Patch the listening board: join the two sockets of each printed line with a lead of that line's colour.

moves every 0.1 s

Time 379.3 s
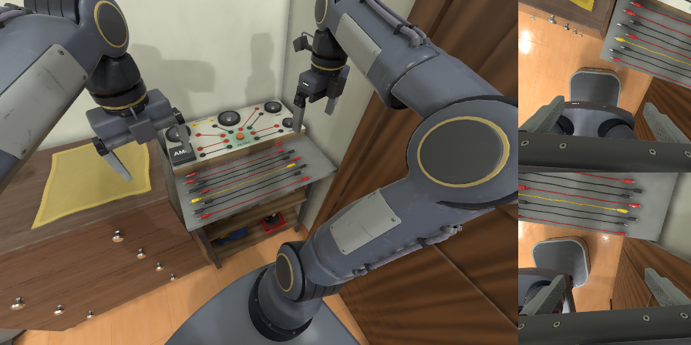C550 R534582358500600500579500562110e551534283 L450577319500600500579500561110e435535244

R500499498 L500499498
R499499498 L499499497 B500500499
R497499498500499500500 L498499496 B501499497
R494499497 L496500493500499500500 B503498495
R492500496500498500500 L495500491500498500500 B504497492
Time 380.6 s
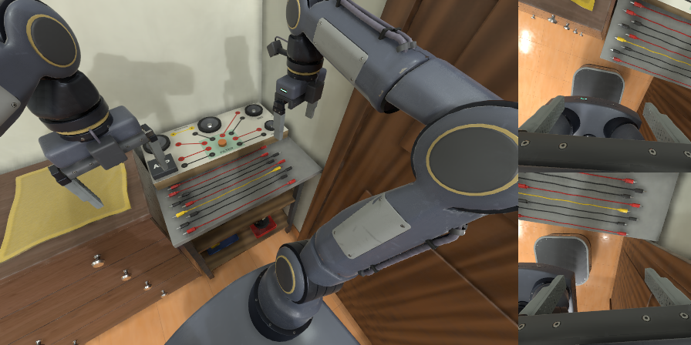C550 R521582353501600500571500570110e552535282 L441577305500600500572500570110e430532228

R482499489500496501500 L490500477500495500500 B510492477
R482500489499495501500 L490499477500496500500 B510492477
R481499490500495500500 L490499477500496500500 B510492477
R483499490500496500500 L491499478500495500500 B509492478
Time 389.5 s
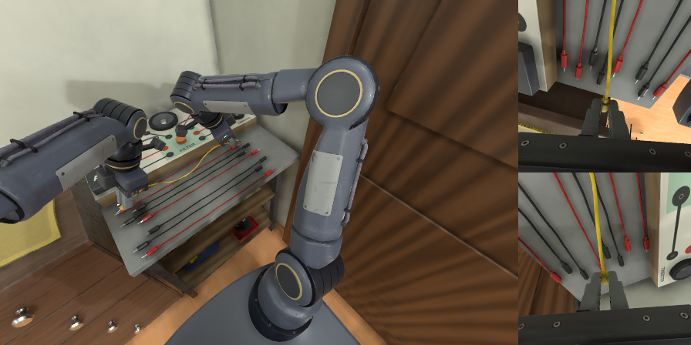C550 R476611374525591532458481589011e531541321 L414612319469593481578513439011e424542254

R441491520499517527500 L474489548524488491500
R441498522499517527500 L471497550524488491500
R440499522500517527500 L470498551525488491500
R439498522500516527500e482516520 L471498550525489491500
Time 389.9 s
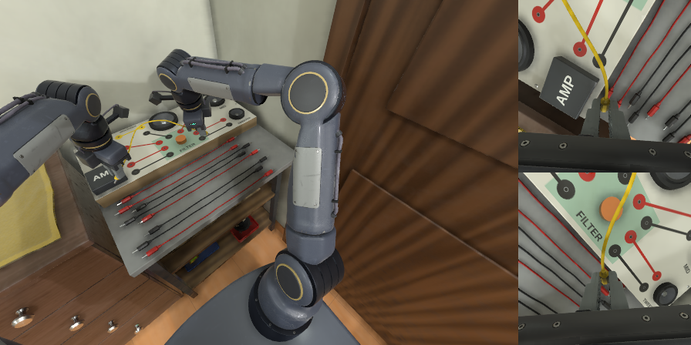C551 R454610383499596528487473595011e523546328 L403610338482598507589519458011e418545256

R440498521500516527500e482517520 L472499549525489491500
R441499522500517527500 L472499550524488491500
R440499522500517527500 L470498551525488491500
R440499521499516527500 L471499550525489491500
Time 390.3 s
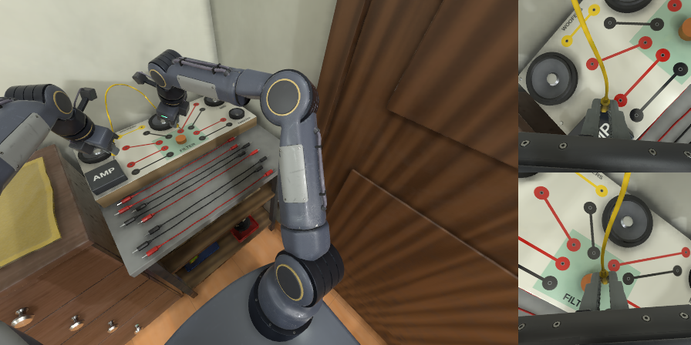C551 R428609393470590531522475594011e514553335 L391609360491592539597517481011e410551260

R440499522500516527500 L471499550525488491500
R441499522500516526500 L472500549524488491500
R444500520500515525500 L474501547523489492500
R453503516500513522500 L478504539519491493500
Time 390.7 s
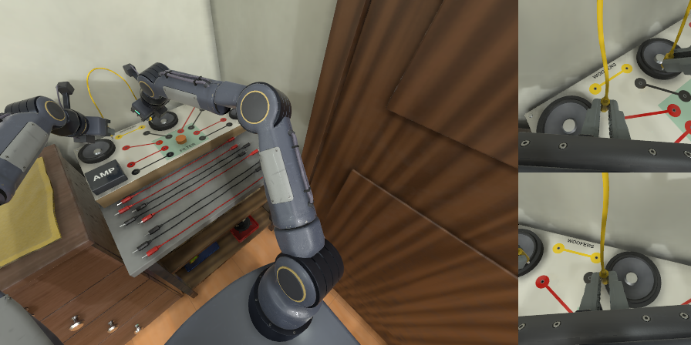C551 R400609403444572541553493584011e503561340 L377609383493572569600505505011e404561266

R464506512500510516500 L483507530515493495500
R472513510501506509500 L488513524509496497500
R477518507501502504500 L492518519504499499500
R487514504 L495515510
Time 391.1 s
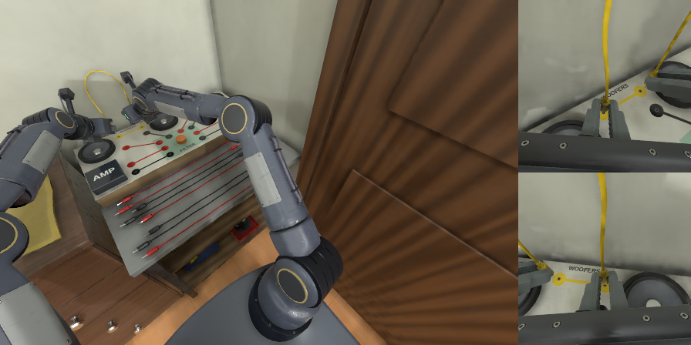C551 R389615408439565546560500580011e493568341 L372615393492564576599500510011e401571273

R496507500 L499507502
hold
hold
L501500499
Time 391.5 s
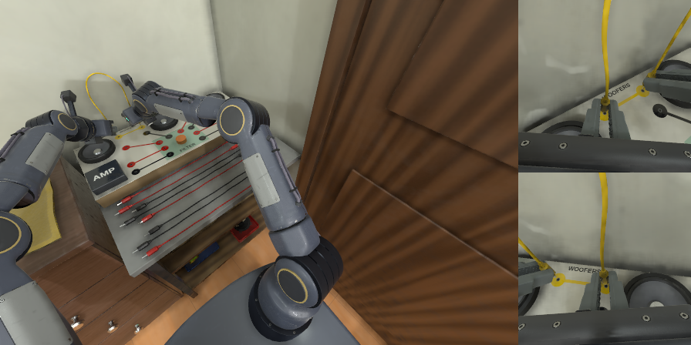C551 R388616408439565546560500580011e492569341 L372616393492564576599500510011e400572274

hold
hold
hold
hold
L502499499
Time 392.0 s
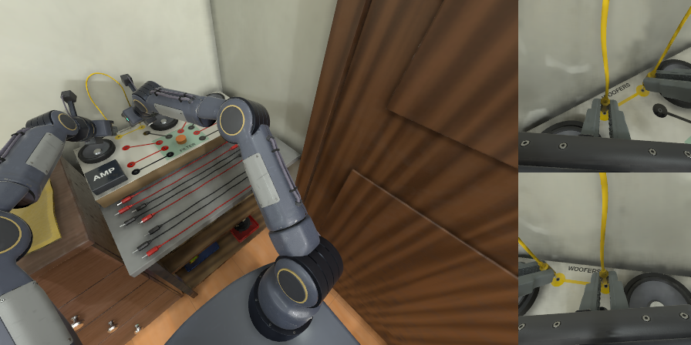C551 R388616408439565546560500580011e492569341 L372616393492564576599500510011e400572274

hold
L501499499
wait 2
R501500499 L500500499
R501502498499500501500 L501502499500500499500
R501503498 L501504499
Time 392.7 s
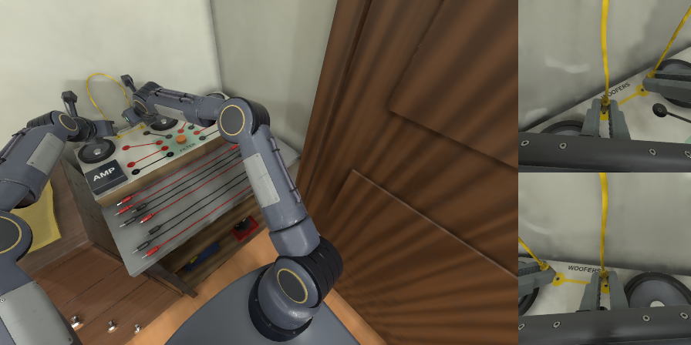C551 R388617408439565545560500580011e492569341 L372617394492564576599500510011e400572274

R501504499 L501505499
R501504499 L501505499
R501505499 L501505499
R501505499 L500505499
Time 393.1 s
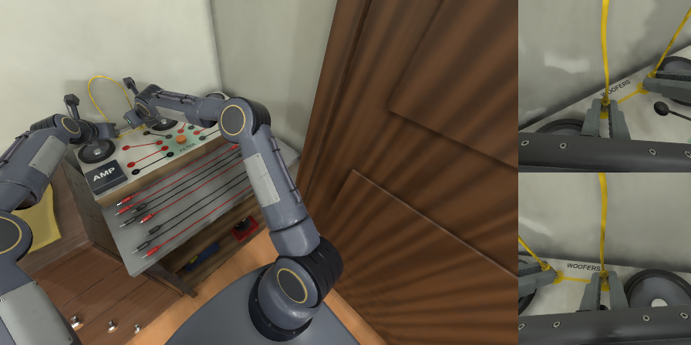C551 R389619407438564545560501580011e492569342 L372619394493564577599500510011e400573274

R500507499 L500506499
R501509499 L500508499
R501510499 L500508498
R501509499 L500509498
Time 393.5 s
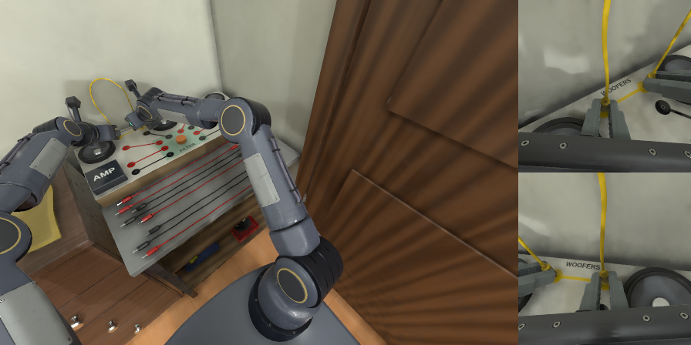C550 R389620408438563546560501580011e492569342 L372620394492563577599500510011e399573274

R501512499 L500511498
R501514499 L500513498
R501516498 L500515498498500499500
R501518498 L501515498
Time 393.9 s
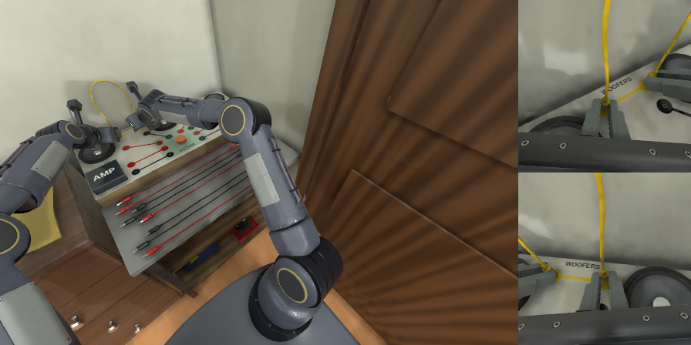C550 R388620408437562546560501580011e492569343 L372622394492562578599499510011e398574274

R501520498 L501516498
R501518498 L501519497
R501521498 L501521497
R500500500500500500500 L500500500500500500500
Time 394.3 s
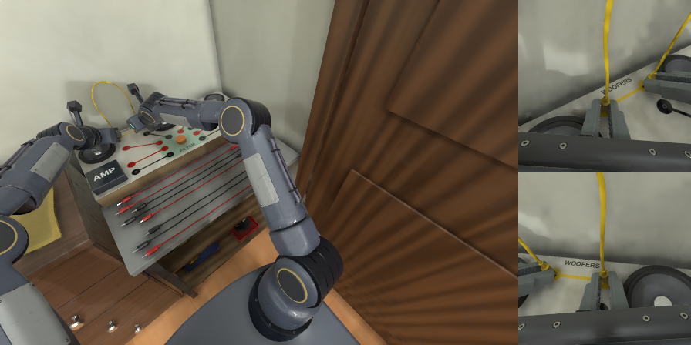C550 R388621408436561547560501580011e491569343 L372622394492561579599499510011e397574274

hold
hold
hold
hold
hold
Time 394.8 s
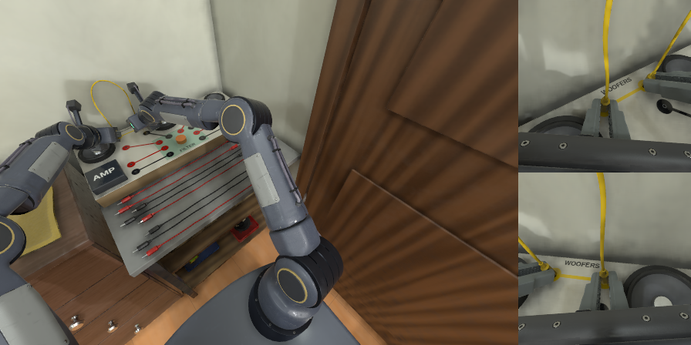C551 R389621408437562547560501580011e493569342 L372621394492561579599499510011e398573272

R500499500 L500499500
R500498500 L500498500
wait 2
R500498500500500500510 L500498500500500500510
R500498500500500500506 L500498500500500500506
